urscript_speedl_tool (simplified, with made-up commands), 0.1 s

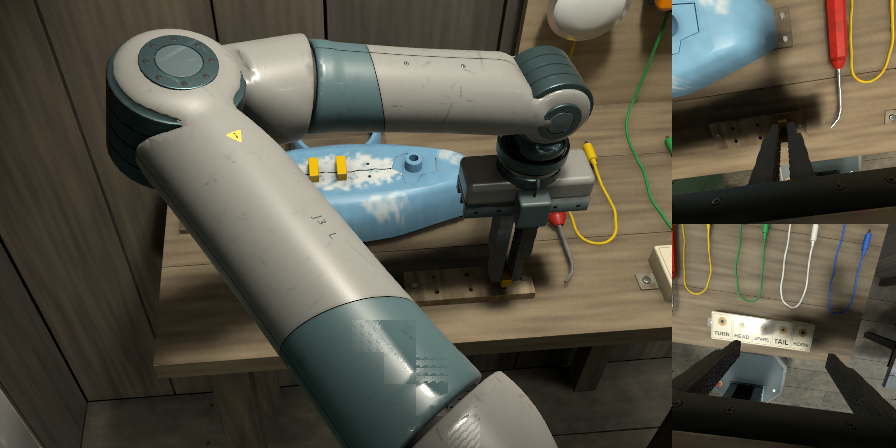R 531 618 578, 0 100 0, 100 0 7, 128. L 181 735 564, 0 100 0, 100 0 7, 11. Camera 770, -2 76 65, 100 2 0

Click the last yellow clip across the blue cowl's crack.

right: speedl(in_tool([0.000, 0.000, 0.000, 0.00, 0.00, 0.00]), a=5)
right: rq_move(0)
left: speedl(in_tool([0.094, -0.088, -0.088, 0.00, 0.00, 0.00]), a=5)
left: rq_move(255)
